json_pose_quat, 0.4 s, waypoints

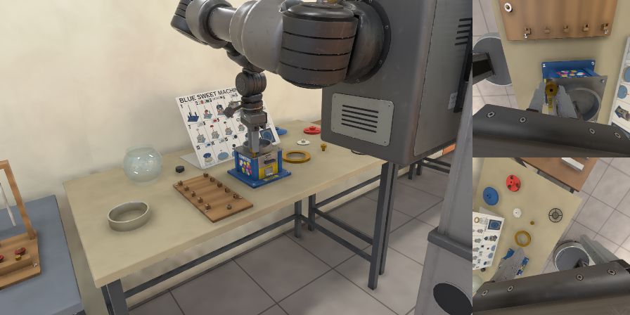R 424 -400 383, 19 -8 -98, -74 -66 -9, 110. L 523 60 136, 0 0 -100, 96 -27 0, 23. Base. Camera -278 620 497, 79 -48 -37, -54 -84 -7
{"right": {"position": [0.424, -0.400, 0.383], "rotation": [0.002, -0.906, 0.411, -0.102], "gripper": 0.110}, "left": {"position": [0.523, 0.060, 0.136], "rotation": [0.000, 0.796, 0.605, 0.002], "gripper": 0.023}, "base": [0.000, 0.000, 0.000]}

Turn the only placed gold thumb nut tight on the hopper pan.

{"right": {"position": [0.424, -0.400, 0.382]}, "left": {"position": [0.522, 0.060, 0.136], "rotation": [0.001, 0.976, 0.218, 0.001], "gripper": 0.000}}
